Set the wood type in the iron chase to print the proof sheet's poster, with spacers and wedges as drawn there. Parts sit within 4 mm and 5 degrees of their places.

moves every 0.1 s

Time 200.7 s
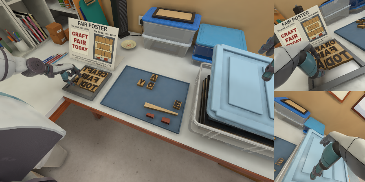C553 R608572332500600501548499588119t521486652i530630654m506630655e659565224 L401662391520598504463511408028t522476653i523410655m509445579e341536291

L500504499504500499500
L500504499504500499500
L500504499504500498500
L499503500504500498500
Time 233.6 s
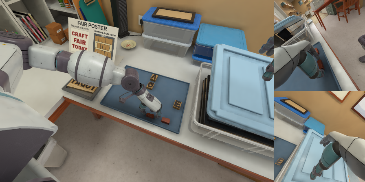C553 R608572332500600501548499588119t521486652i530630654m506630655e659565224 L521667332503600499407503536031t521477653i522406655m509445593e391575345

L500502500
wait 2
Lt500496500i500504500
Lt500495500i500506500
Lt500495500
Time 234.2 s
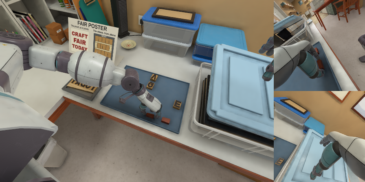C553 R608572332500600501548499588119t521486652i530630654m506630655e659565224 L522667332503600499407503536029t522476653i522408655m509445593e391575345

Lt500496500i501506500
Lt500500499i500502500
Lt500496499i501506499m500500499
Lt500491498i501509498m500501496
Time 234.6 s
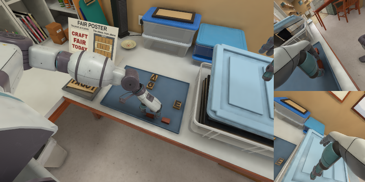C553 R608572332500600501548499588119t521486652i530630654m506630655e659565224 L522667332503600499407503536025t522474653i522412655m509445593e391575345

Lt501488498i502511497
L500494500m500500496
L500483500t501488498i501511498m500500496
L493474503m500500496e490484498
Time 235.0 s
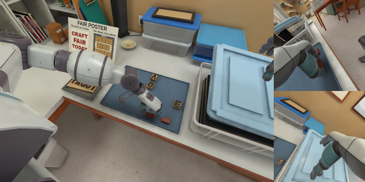C553 R608572331500600501548499588119t521486652i530630654m506630655e659565224 L522664332503600499407503536023t521473653i523414654m509446587e390574345

L480472508m500500496
L464478514
L451490518m500500496
L444498521
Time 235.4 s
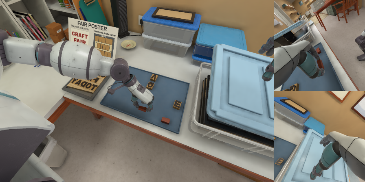C553 R608572332500600501548499588119t521486652i530630654m506630655e659565224 L508655337503600500407503536023t521473653i522413655m509446583e377565338

L441500522m500500496
L442499523
L443500523499500501500
L443500523m500499499
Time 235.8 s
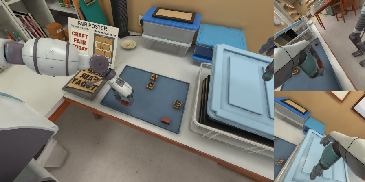C553 R608572332500600501548499588119t521486652i530630654m506630655e659565224 L483655346504600499407504536023t521473653i522413655m509446579e361557324

L442500523
L442500523
L442500522
L443500522
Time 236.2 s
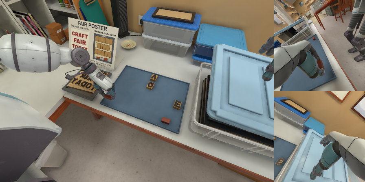C553 R608572332500600501548499588119t521486652i530630654m506630655e659565224 L458655355503600499407503536023t521473653i522413655m509445579e352550313

L443500522
L443499523
Re500499500 L442499523e491493485
L443501522
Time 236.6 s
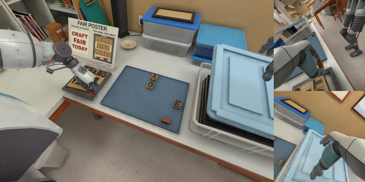C553 R608572332500600501548499588119t521486652i530630654m506630655e659565224 L433654364503600499407503536023t521473653i522413655m509445579e347544305

L444503522500500500500
L454509517
L473516511
L488517505
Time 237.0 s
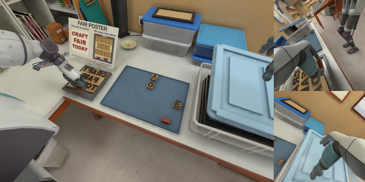C553 R608572332500600501548499588119t521486652i530630654m506630655e659565224 L414658371504600499407504536023t521473653i522413655m509445579e346544304

L497509502
hold
hold
Lt502488498
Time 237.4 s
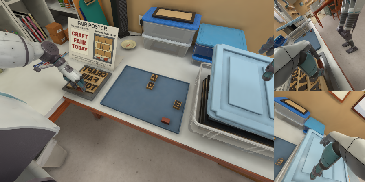C553 R608572332500600501548499588119t521486652i530630654m506630655e659565224 L413660372503600499407504536023t521473653i522413655m509445579e347545304

hold
L500502501
L499506501
L498511501501500499500
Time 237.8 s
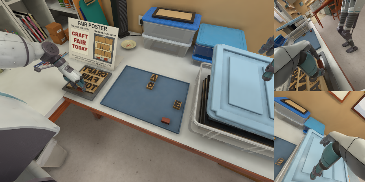C553 R608572332500600501548499588119t521486652i530630654m506630655e659565224 L412661372503600499407503536023t522473653i522413655m509445579e347545305

L498513500
L499513500
L500512500500500499500
L500510500
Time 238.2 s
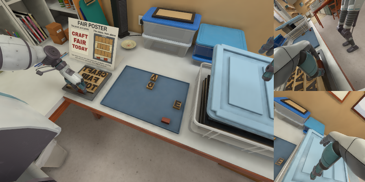C553 R608572332500600501548499588119t521486652i530630654m506630655e659565224 L412666372505600500407505536023t522473653i522413655m509445579e348547307

hold
L500501500
hold
hold
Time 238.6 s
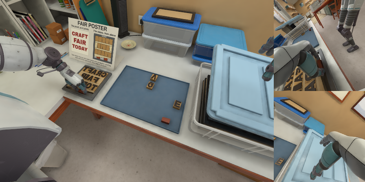C553 R608572332500600501548499588119t521486652i530630654m506630655e659565224 L412668372505600500407505536023t522472653i522413655m509445579e348547308

Lt501491499i501508499
Lt500497500i500503500
Lt500501500i500500499
Li500500499
